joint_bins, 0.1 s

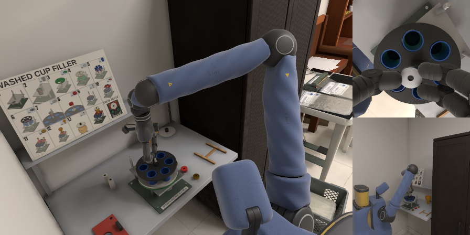R joints 158 19 -116 112 -63 58 -143, 541 2 203, 1 -1 -100, 82 -57 1, 19, tips 0 -23 159, 15 18 160, -15 19 160. Torso joints 286. Base. Camera -143 290 838, 71 -45 -54, -58 -81 -10

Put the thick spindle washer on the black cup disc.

126 130 129 129 126 126 140 7 128 128 128 128 128 128 128 128 128 128 128 128 128
